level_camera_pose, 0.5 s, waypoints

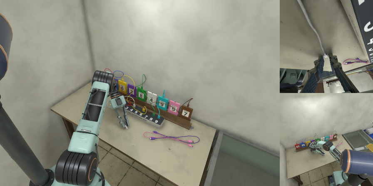R -72 841 725, 37 71 -60, 86 -1 52, 20. Base. Camera 865, 2 62 78, 100 -3 0
R482710431537571440586499552020 B500500500

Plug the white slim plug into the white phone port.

R482711431537571440586499552000
